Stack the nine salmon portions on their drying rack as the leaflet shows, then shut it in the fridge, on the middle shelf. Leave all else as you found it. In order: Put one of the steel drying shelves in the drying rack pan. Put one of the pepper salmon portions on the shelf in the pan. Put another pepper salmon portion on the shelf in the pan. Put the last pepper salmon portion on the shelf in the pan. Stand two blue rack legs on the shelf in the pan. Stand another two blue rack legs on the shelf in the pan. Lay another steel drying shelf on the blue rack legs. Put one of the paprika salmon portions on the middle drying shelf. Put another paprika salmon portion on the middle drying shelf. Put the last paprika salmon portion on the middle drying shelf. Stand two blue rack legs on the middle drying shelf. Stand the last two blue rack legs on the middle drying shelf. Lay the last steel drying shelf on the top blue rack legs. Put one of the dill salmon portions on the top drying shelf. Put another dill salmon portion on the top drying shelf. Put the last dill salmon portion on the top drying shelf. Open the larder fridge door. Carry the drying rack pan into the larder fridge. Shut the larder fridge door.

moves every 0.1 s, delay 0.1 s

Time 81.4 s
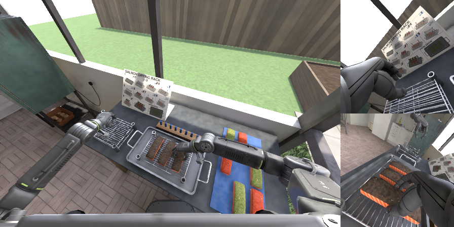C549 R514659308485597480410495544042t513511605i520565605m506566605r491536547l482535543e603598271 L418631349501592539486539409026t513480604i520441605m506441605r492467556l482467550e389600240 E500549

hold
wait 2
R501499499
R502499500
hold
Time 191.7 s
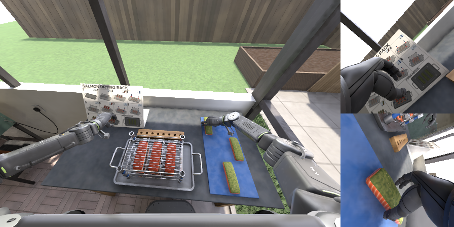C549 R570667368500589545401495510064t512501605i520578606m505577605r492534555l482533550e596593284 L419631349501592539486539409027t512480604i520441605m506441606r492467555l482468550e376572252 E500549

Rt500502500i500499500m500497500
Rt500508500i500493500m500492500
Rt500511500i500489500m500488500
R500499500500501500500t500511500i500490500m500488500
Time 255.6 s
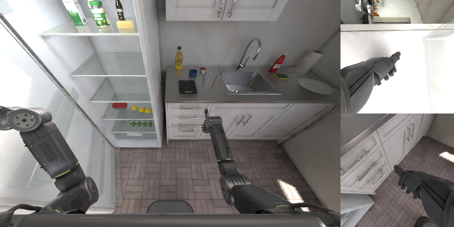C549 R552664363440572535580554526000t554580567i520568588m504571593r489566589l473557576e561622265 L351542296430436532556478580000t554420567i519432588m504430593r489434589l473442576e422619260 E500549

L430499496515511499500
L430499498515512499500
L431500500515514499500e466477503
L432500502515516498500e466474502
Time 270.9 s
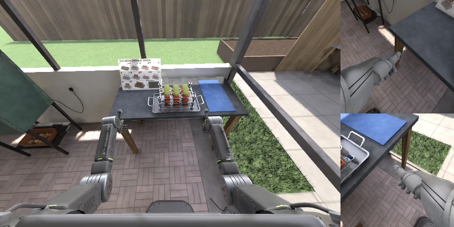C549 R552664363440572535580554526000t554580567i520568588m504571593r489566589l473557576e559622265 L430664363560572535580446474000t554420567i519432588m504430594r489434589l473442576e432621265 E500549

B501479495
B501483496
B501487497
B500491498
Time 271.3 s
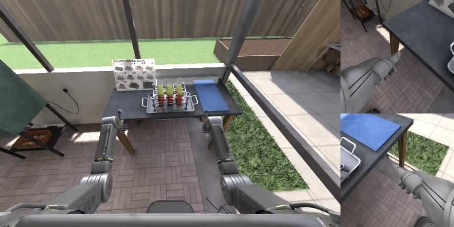C549 R552664363440572535580554526000t554580567i520568588m504571593r489566589l473557576e560622265 L430663363560572535580446473000t554420567i519432588m504430594r489434589l473442576e433621266 E500549

B500495499
hold
hold
hold
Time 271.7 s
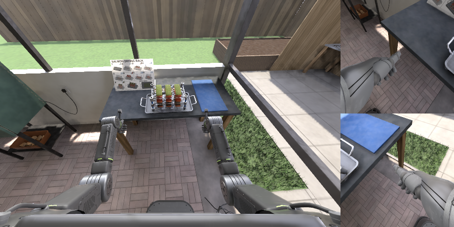C549 R552664363440572535580554526000t554580567i520568588m504571593r489566589l473557576e561622265 L430663363560572535580446473000t554420567i519432588m504430594r489434589l473442576e434621266 E500549

hold
hold
hold
B502500500
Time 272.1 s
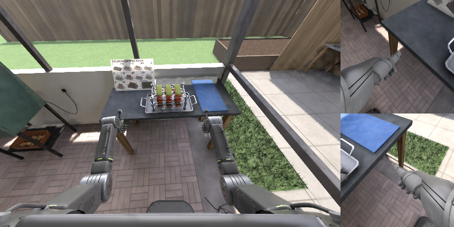C549 R552664363440572535580554526000t554580567i520568588m504571593r489566589l473557576e561622265 L430664363560572535580446473000t554420567i519432588m504430594r489434589l473442576e435621266 E500549

B507498501
B515496502
B523494503
B530493504
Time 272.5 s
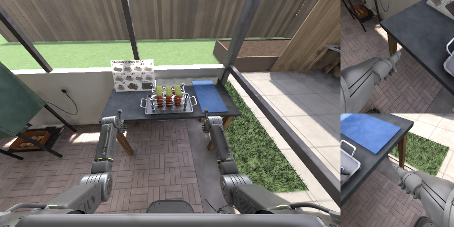C549 R552663364440572535580554526000t554580567i520568588m504571593r489566589l473557576e561622266 L431663364561571535580446473000t554420567i519432588m504430594r489434589l473442576e435621267 E500549

B537491506
B543490506
B547489507
B551488507
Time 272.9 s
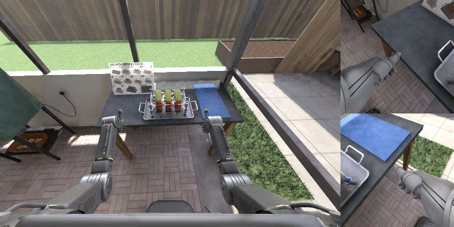C549 R552664364440572535580554526000t554580567i520568588m504571593r489566589l473557576e560622263 L430664364560572535580446473000t554420567i519432588m504430594r489434589l473442576e434621264 E500549

B554487508
B555487508
B555487508
B554487507
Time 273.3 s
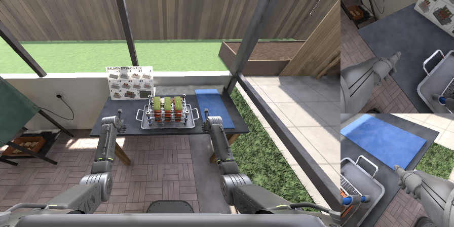C549 R552664363440572535580554526000t554580567i520568588m504571593r489566589l473557576e560622262 L430664363560572535580446473000t554420567i519432588m504430594r489434589l473442576e434621263 E500549

B552487507
B549488507
B545490507
B539491506
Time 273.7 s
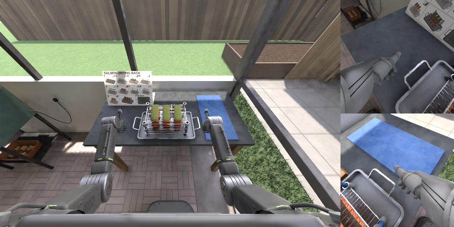C549 R552664363440572535580554526000t554580567i520568588m504571593r489566589l473557576e560622262 L430664363560572535580446473000t554420567i519432588m504430594r489434589l473442576e434621263 E500549

B533492504
B526494503
B518496503
B510497502
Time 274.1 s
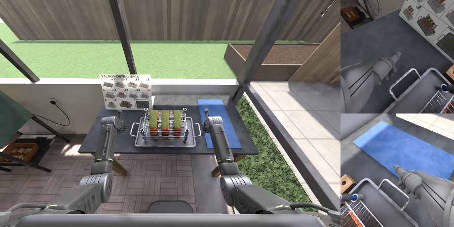C549 R552664362440572535580554526000t554580567i520568588m504571593r489566589l473557576e561622262 L430664362560572535580446473000t554420567i519432588m504430594r489434589l473442576e434621263 E500549

hold
hold
hold
hold
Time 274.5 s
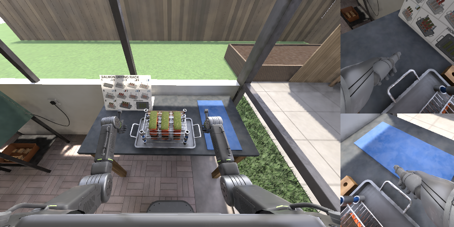C549 R552663363440572535580554526000t554580567i520568588m504571593r489566589l473557576e561622265 L430663363560572535580446473000t554420567i519432588m504430594r489434589l473442576e434621265 E500549

hold
hold
hold
hold
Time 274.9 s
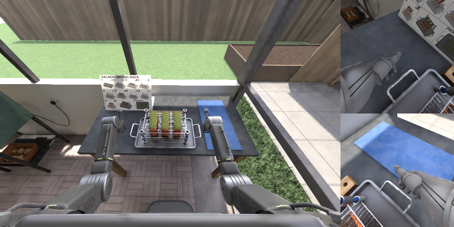C549 R552664363440572535580554526000t554580567i520568588m504571593r489566589l473557576e561622265 L430664363560572535580446473000t554420567i519432588m504430594r489434589l473442576e435621265 E500549

R501509505497500500500e507493514 L504509507497500500500e495492514
R502520512493500500500e512485527 L508520515493501500500e491484528
R503528515491501500500e513481533 L508528518491501501500e491479534
R502529512491501500500e508481530 L507530513491500501500e498480532
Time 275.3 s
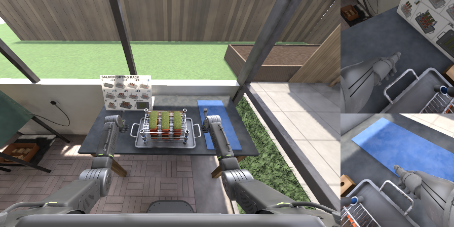C549 R552668366440573531580555523000t554580567i520568588m504571593r489566589l473557576e563620269 L432668367561573531579444475000t554420567i519432588m504430594r489434589l473442576e433619270 E500549

R500527506493500499500e504484524 L505527506493500501500
R497522500494500499500e498487519 L507523500494500500500
R493515497 L509515498
R489509498498500500500 L512509498498500500500
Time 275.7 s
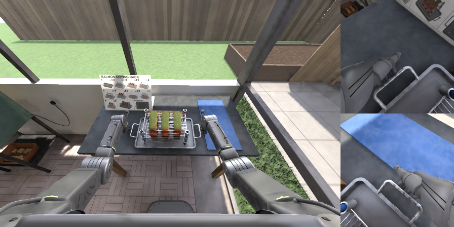C549 R551678367440576525580557518000t554580567i520568588m504571593r489566589l473557576e565614277 L434678369561576524580443480000t554420567i519432588m504430594r489434589l473442576e433613278 E500549

R486504499499500500500 L514504498
R483501500 L515500499
R487495499 L511494499i500501500l501501500
R494489498i500497499m500495496r501495496l500497498 L505490498i500503499m500506496r500505496l501504497
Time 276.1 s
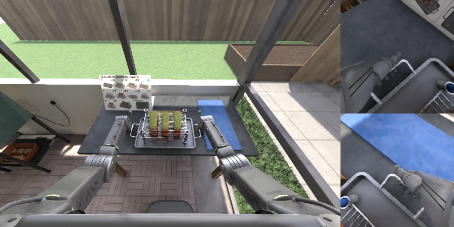C549 R547680368440576524580557517000t554580567i520568588m504571593r489566589l473558577e562613279 L439679369561576523580442481000t554420567i519432588m504430594r489434589l473442576e436612280 E500549

R498486498t499500500i500494496m500494496l501496497 L501487498i500506496m500506495
R500483499t498501500m500494497r500495497e506497502 L500484499500500501500t498499499m500506496r500505497l500504497e495498501
R500479498500500499500t497501500m500495498r500496498l501496497e508495504 L500479498t497499499m500504498r500504498e493496502
R501477496t496502499i500494497m500496498r500496498e509494505 L500477496499500502500t496498499i500506497m500504498r500504498e492495503
